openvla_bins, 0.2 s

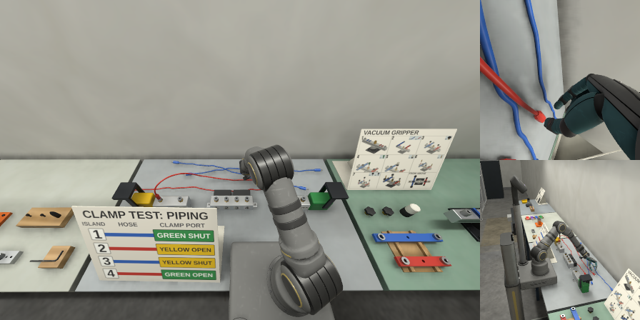R 183 68 825, 71 59 38, 27 -73 63, 9, tips 13 24 104, 13 55 105, 6 37 62. Base. Camera 701, 0 -66 -75

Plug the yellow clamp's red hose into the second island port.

131 131 130 128 114 113 4 128 129 128 128 127 128 128 128 128 128 128 128
